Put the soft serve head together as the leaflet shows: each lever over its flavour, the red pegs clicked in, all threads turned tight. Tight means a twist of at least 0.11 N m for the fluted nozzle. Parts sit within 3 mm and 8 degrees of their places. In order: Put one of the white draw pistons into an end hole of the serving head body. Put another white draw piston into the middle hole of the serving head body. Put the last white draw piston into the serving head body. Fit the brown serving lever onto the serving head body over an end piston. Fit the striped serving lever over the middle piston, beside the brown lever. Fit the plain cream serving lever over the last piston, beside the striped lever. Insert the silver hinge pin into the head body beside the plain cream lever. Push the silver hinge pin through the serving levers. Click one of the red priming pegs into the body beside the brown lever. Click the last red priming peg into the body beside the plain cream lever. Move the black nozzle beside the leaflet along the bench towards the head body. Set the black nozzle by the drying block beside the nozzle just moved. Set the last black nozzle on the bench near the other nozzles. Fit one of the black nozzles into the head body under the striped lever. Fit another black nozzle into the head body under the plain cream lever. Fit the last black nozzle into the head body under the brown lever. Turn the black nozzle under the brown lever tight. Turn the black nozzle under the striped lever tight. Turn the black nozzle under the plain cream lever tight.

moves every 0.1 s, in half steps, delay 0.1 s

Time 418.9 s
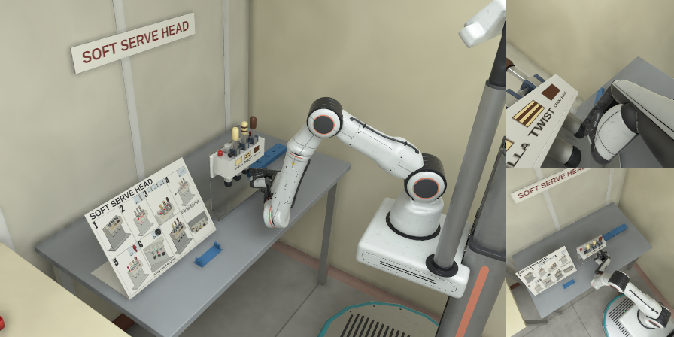C532 R506750641431509572572500569000t530563614i525567676m509562606r486557594l469555585e558652564

R484498515i500498499
R489498512i500497499
R507500507
R524500500
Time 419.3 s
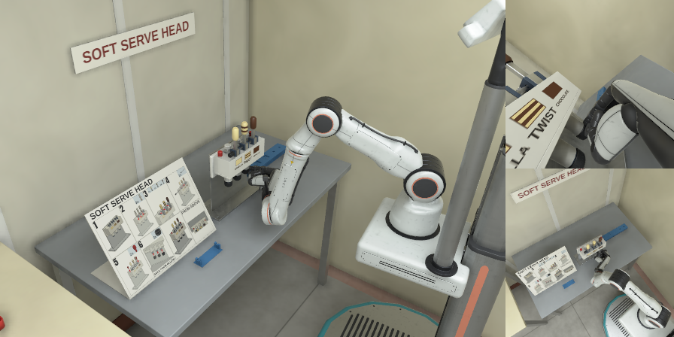C532 R504749644431509572572500570000t530563614i524572678m509562606r486557594l469555585e558652566

R529498480i501495499
R519496461
R499496467i500499500
R485498490
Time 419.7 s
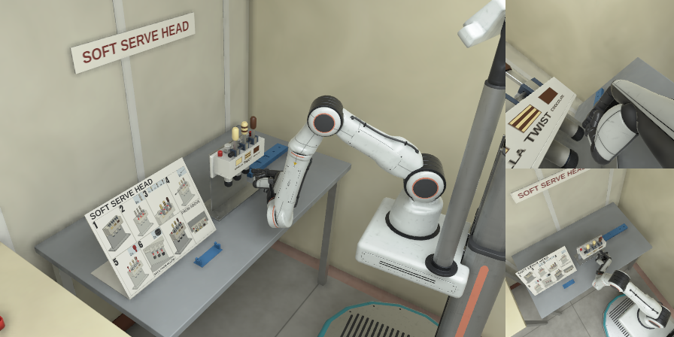C532 R508749639430509571571500570000t530563614i525566676m509562606r486557594l469555585e559650564

R483500507
R487498512
R491498513
R488496516
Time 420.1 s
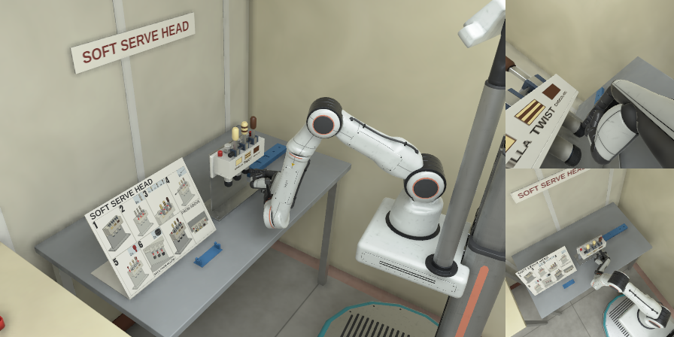C532 R506750640431509572572500569000t530563614i525566676m509562606r486557594l469555585e558651563

R487498518
R485498516
R487498512i500497499
R493500507i501496499
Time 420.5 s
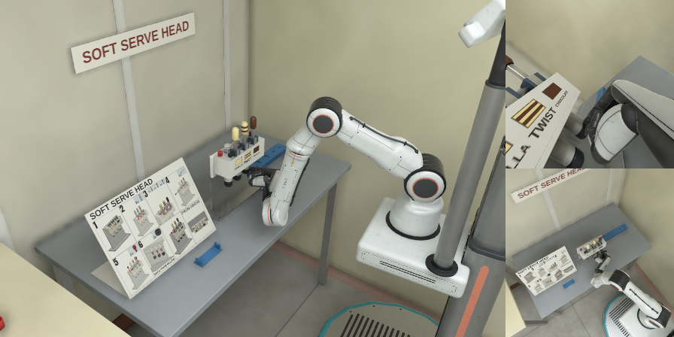C532 R504749643431509572572500569000t530563614i524573678m509562606r486557594l469555585e558652565

R509500505
R523498501i501495498
R526498488i501494498
R518498476i500498499
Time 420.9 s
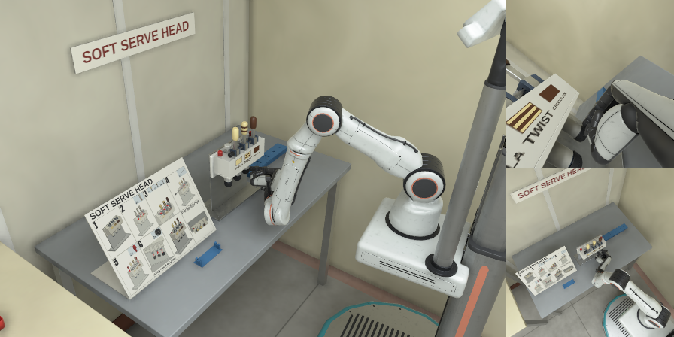C532 R507749643430509571572500570000t530563614i525568677m509562606r486557594l469555585e559651566

R503498479
R491498489i500502501
R486498501i500500501
R486498507i500501500
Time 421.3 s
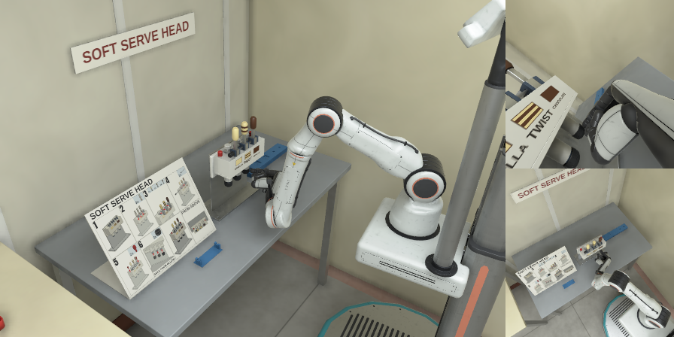C532 R506749640430509571572500570000t530563614i525568677m509562606r486557594l469555585e558651564

R489498509i500499500
R485498511i499502501
R485498514
R484498515i500499500
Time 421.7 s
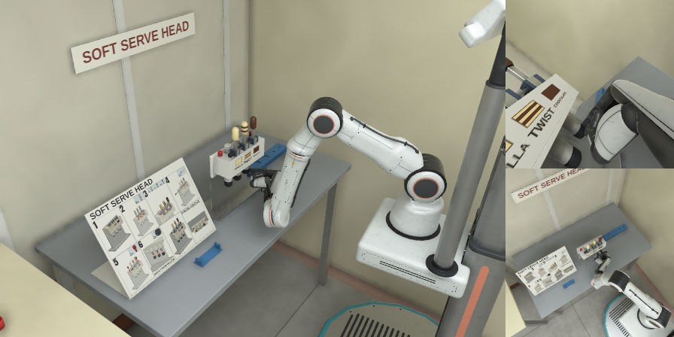C532 R506750641431509572572500569000t530563614i524568677m509562606r486557594l469555585e558652564

R482498514i500499500
R481498512
Ri500501500
R481498510
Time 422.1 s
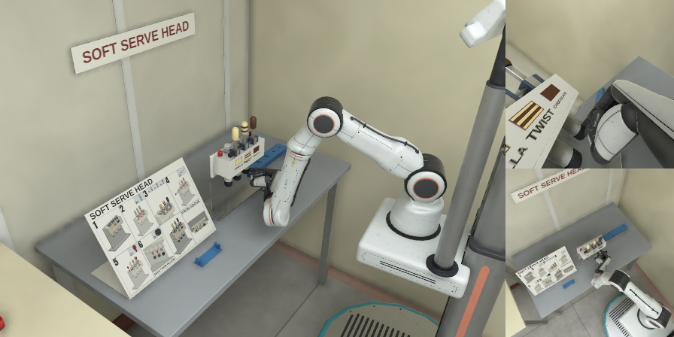C532 R506750642431509572572500569000t530563614i525566676m509562606r486557594l469555585e558652565

hold
Ri499503501
hold
R478498510i499504501
R478498510
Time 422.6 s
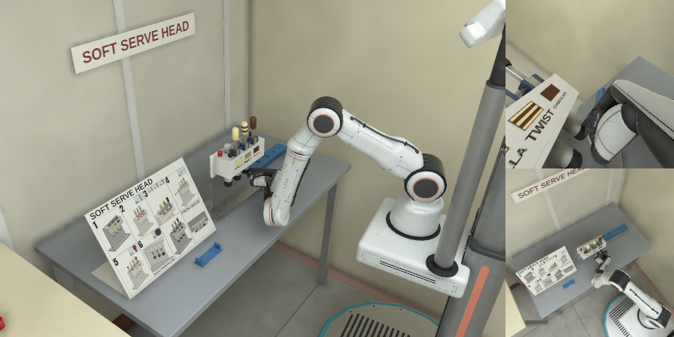C532 R505749643431509572572500569000t530562614i524569677m509562606r486557594l469555585e558652566

R482498508
R488498505
R502498504
R514498505i500497499
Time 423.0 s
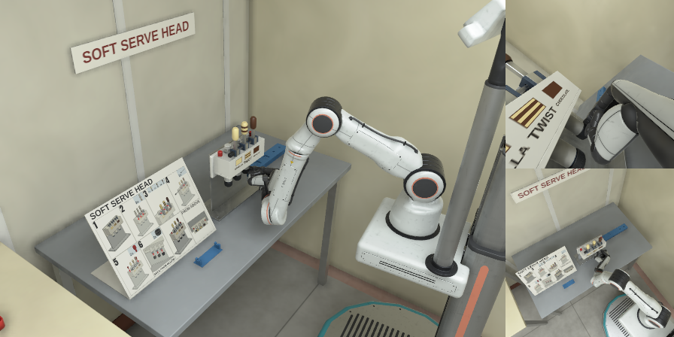C532 R504749644431509572572500569000t530563614i524572678m509562606r486557594l469555585e558652566

R523498499
R523498489i500499500
R520498478
R512498468
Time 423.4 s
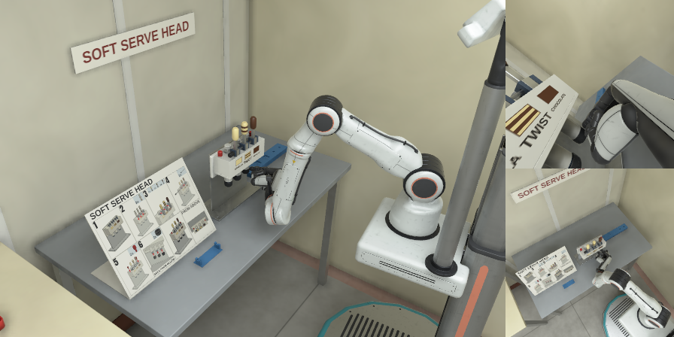C532 R507749644430509571571500570000t530563614i525567676m509562606r486557594l469555585e559651567

R497498449
R479498433
R469498435
R464498447
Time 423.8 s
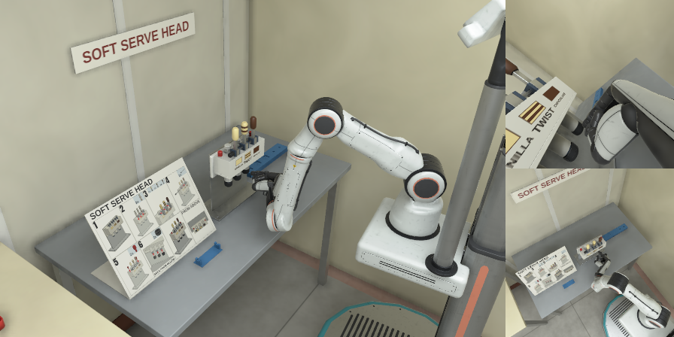C532 R506749633430509571571500570000t530563614i524568677m509562606r486557594l469555585e558650559

R464498465
R466500484
R476500500
R485498508
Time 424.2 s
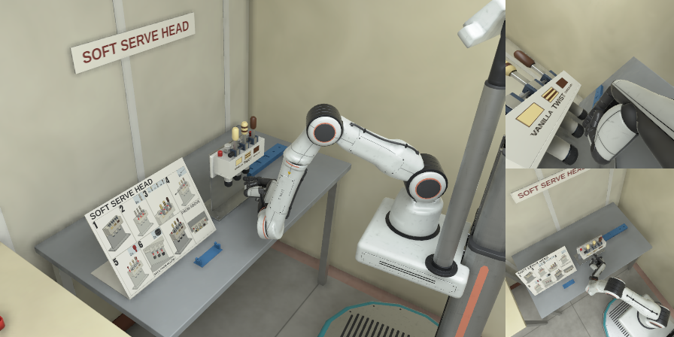C532 R499749625431509572572500569000t530563614i524568677m509562606r486557594l469555585e556652553

R494496516
R498498520
R496498523
R494498522
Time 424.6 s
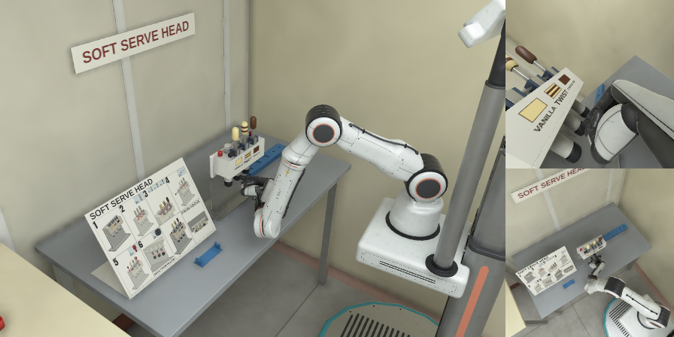C532 R497749627431509572572500569000t530563614i524568677m509562606r486557594l469555585e555653555

R490496520i500501500
R486498519
R485498516
R492498512i500499500
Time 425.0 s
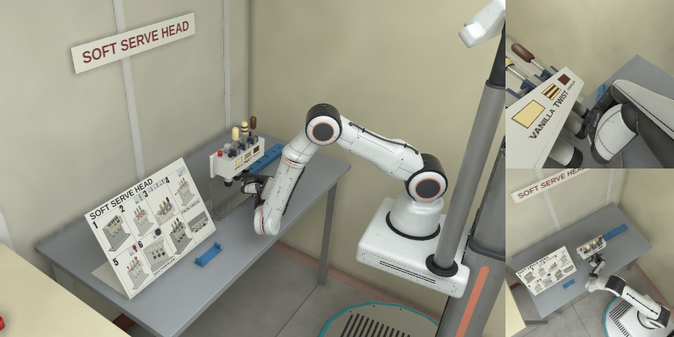C532 R497749631431509572572500570000t530563614i524572678m509562606r486557594l469555585e556654557

R510498506i500497499
R527498500i500497499
R527498476i501495499
R513498452i501497499
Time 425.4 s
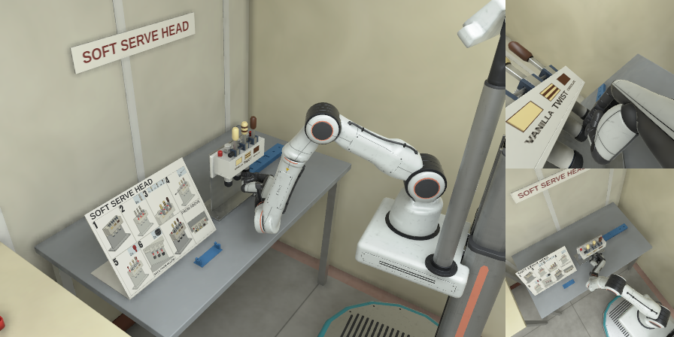C532 R498749633430509571572500570000t530563614i524570677m509562606r486557594l469555585e556653558

R492498461i500498499
R479498487
R485500511i499502501
R496500520
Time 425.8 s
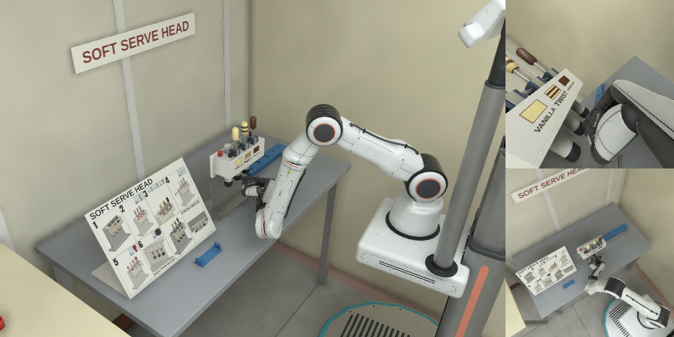C532 R497749626431509571572500570000t530562614i525565676m509562606r486557594l469555585e555653554

R496498523i499503501
R491498522i500502501
R488498519
R487498518
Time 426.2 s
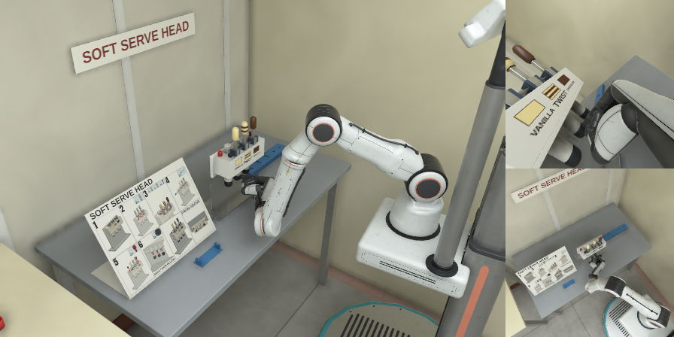C532 R497749629431509572572500569000t530563614i524568677m509562606r486557594l469555585e556653556

R487498515
R492498512i500497499
R508498509i500496499
R523498501i500495498
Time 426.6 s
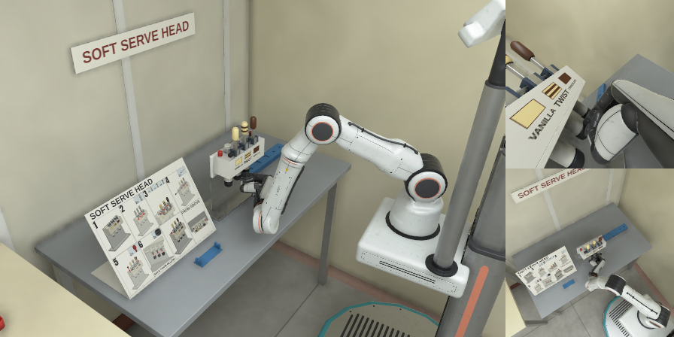C532 R496749633431509572572500570000t530563614i524572678m509562606r486557594l469555585e556654558

R527498479
R517498459
R499498467
R487498491i500499500
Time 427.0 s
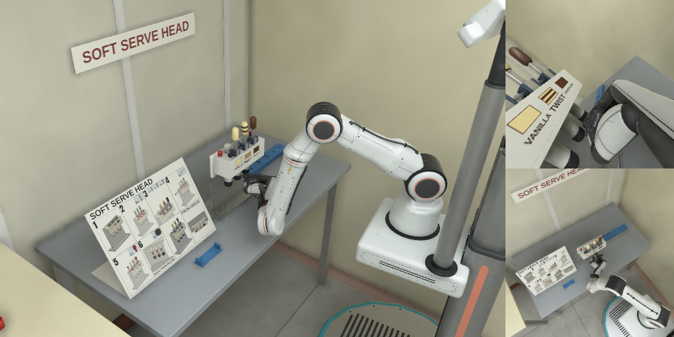C532 R500749629430509571571500570000t530563614i525567676m509562606r486557594l469555585e556652556

R485500508
R489500512i500501501
R492498515
R488496516i499504501
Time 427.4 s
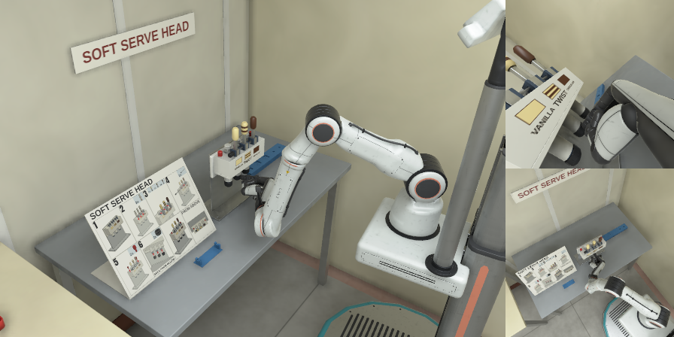C532 R497750628431509572572500570000t530563614i525565676m509562606r486557594l469555585e555653555

R487498518
R484498518i499504501
R484498515i499503501
R489498509i500502501
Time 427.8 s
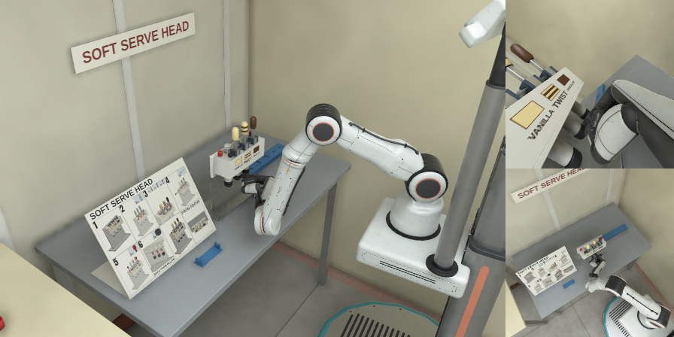C532 R497749631431509572572500569000t530563614i524570677m509562606r486557594l469555585e556654557

R507498504i500498500
R524500500
R526498488i501496499
R518496476i500499500
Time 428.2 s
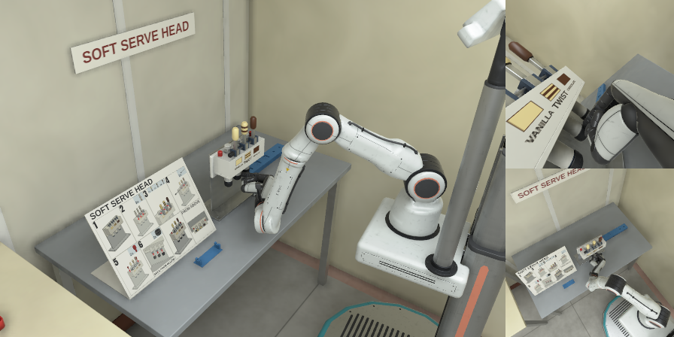C532 R498750633430509571572500570000t530563614i524569677m509562606r486557594l469555585e556653558

R504496480
R494500492
R493500499i500501500
hold
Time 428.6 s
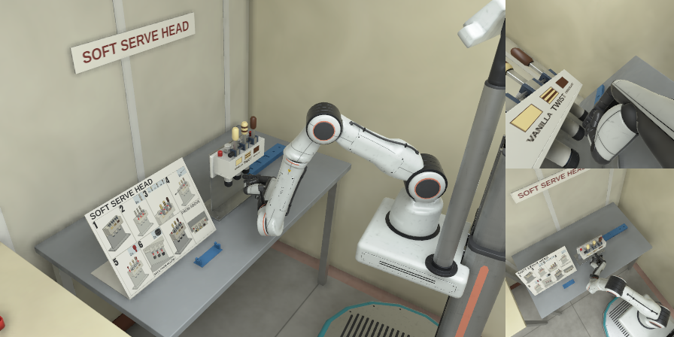C532 R499749629430509571572500570000t530563614i525567676m509562606r486557594l469555585e556652556

hold
R495498503
R488498505i499502501
R488498508
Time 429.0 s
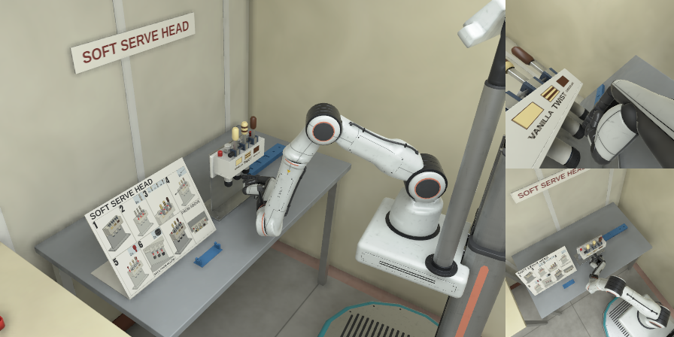C532 R498749629430509571572500570000t530562614i525565676m509562606r486557594l469555585e556653556

R485498511i499503501
R485498514
R484498515i500502501
R484498515
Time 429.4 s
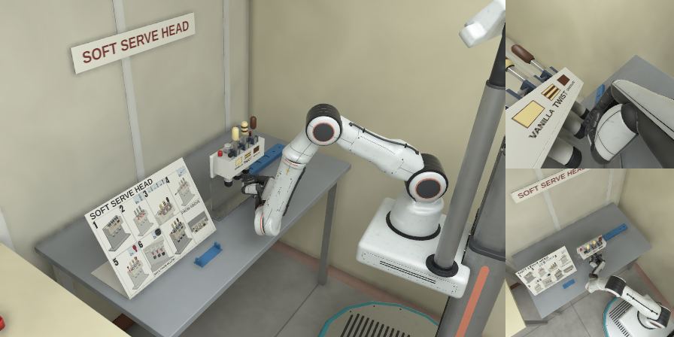C532 R497749630431509572572500569000t530563614i524568677m509562606r486557594l469555585e556653556

R482498514
R481498512
hold
Ri499503501
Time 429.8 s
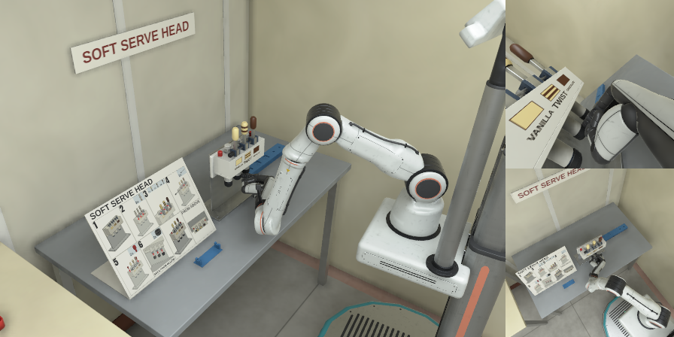C532 R497749631431509572572500569000t530563614i525567677m509562606r486557594l469555585e556654557

hold
hold
R481498510
R481498512
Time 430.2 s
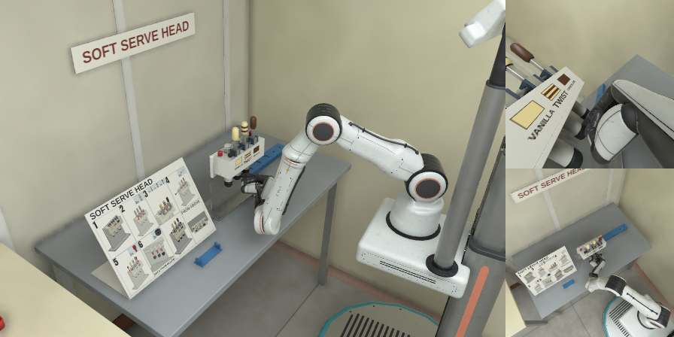C532 R497749631431509572572500569000t530563614i524570677m509562606r486557594l469555585e556654557

Ri500496499
R495498506i500495499
R507496504
R520496504i501494498
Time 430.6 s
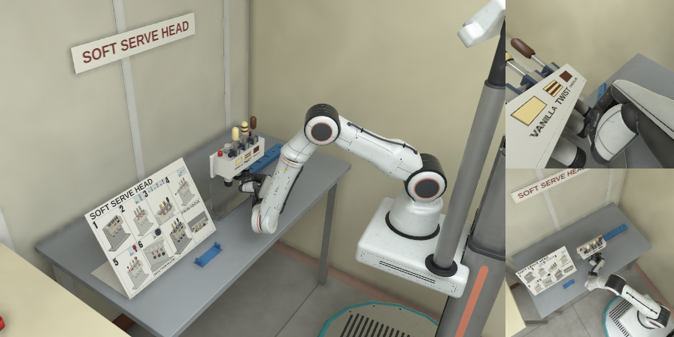C532 R495750633431509572572500570000t530563614i523574679m509562606r486557594l469555585e555654558

R527496497i501493498
R523498489i501495498
R519498479i500501500
R512498468
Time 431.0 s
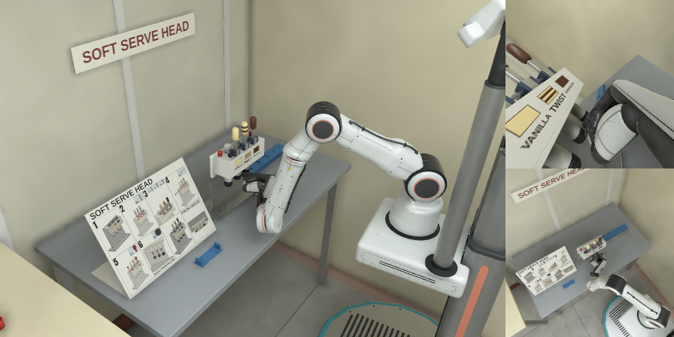C532 R499749632430509571571500570000t530563614i525565676m509562606r486557594l469555585e556652558

R497498449
R480498435i500502501
R469498435i500501501
R464500447
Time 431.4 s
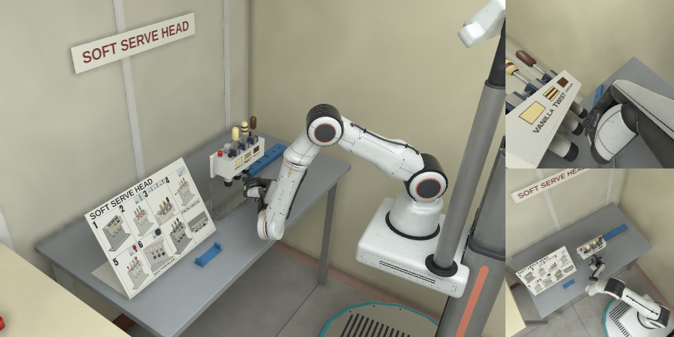C532 R499749622430509571571500570000t530563614i525568677m509562606r486557594l469555585e556652551

R463500467
R466498484
R476498500
R486498509
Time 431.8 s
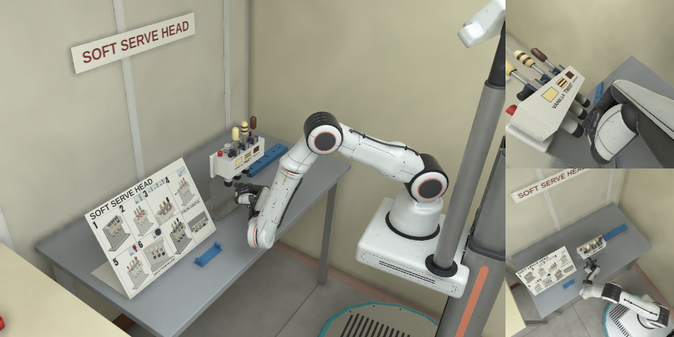C532 R491749614431509572572500569000t530563614i525567676m509562606r486557594l469555585e554655545

R494498516
R498498520
R497498521
R494498522i499502501
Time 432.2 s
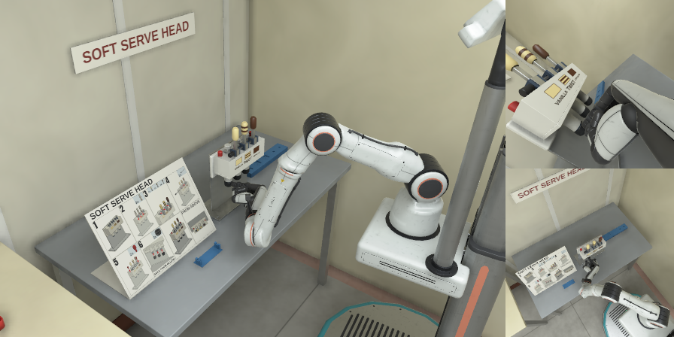C532 R489749616431509572572500569000t530563614i525567676m509562606r486557594l469555585e554656547

R490496520
R487496521i499504501
R484498518i499500500
R492500515i500497499
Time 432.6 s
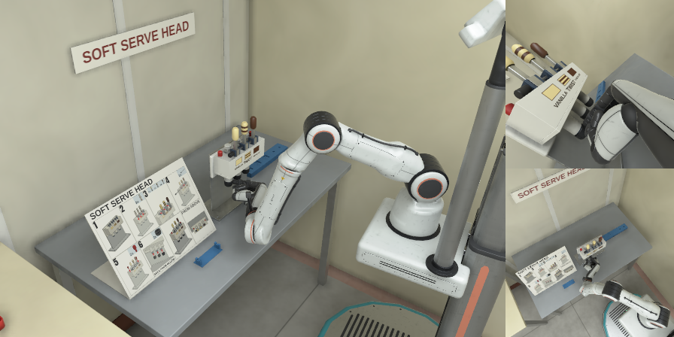C532 R489749620431509571572500570000t530563614i524572678m509562606r486557594l469555585e554656549

R510498509i501494498
R527498500
R524498473
R513498450
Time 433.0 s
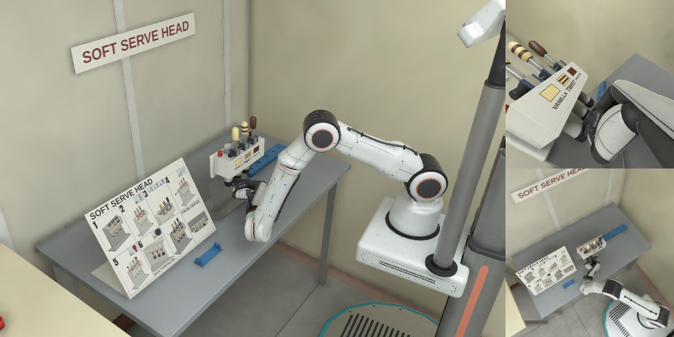C532 R490749622431509571572500570000t530562614i525566676m509562606r486557594l469555585e554655551

R495498461
R481498488
R484500512
R496498520
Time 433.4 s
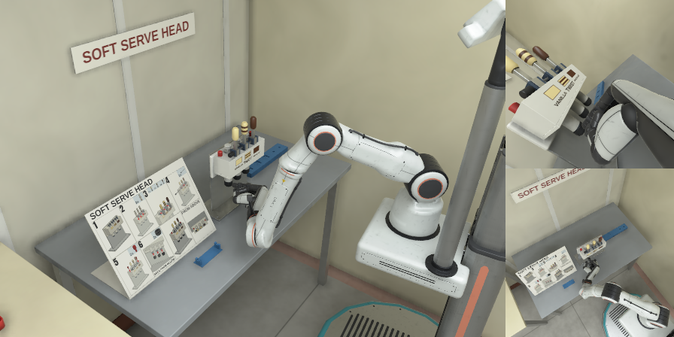C532 R489749615431509571572500570000t530562614i525565676m509562606r486557594l469555585e554655546

R497498521
R494498522
R490496520
R487496521
